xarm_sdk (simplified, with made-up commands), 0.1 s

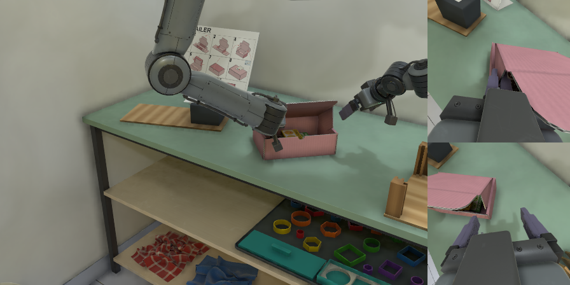R 301 -172 162, 67 24 -70, 43 -90 10, 94. L 319 103 101, 81 0 -59, 4 -100 6, 8. Base. Camera -987 218 686, 90 3 -44, 3 -100 -2
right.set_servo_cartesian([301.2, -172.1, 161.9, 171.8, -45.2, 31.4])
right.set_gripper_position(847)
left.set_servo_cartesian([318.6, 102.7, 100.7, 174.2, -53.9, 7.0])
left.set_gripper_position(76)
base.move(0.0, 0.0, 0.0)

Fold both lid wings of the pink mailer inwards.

right.set_servo_cartesian([317.1, -172.8, 184.4, 171.0, -41.7, 40.5])
right.set_gripper_position(846)
left.set_servo_cartesian([319.3, 103.0, 99.8, 175.7, -53.9, 6.1])
left.set_gripper_position(8)
base.move(0.2, -0.1, 0.0)
